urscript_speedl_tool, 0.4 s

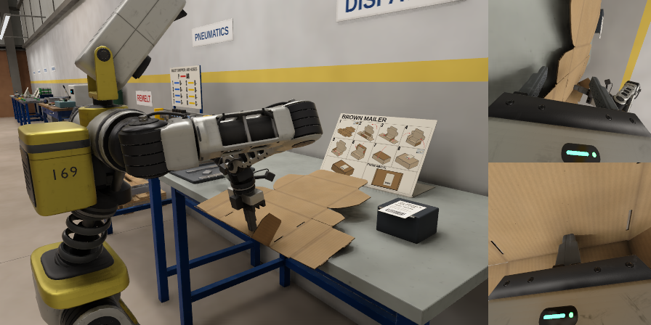R 15 423 985, 17 98 12, 59 0 -80, 0. L 3 363 1283, 63 36 -69, 4 -90 -44, 79. Base. Camera 431, 0 23 97, 100 2 0

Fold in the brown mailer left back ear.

speedl(in_tool([0.000, 0.000, 0.000, 0.00, 0.00, 0.00]), a=5) # right
rq_move(255) # right
speedl(in_tool([0.003, 0.014, 0.084, -0.01, -0.05, -0.11]), a=5) # left
rq_move(72) # left
set_base([0.000, 0.000, 0.000])
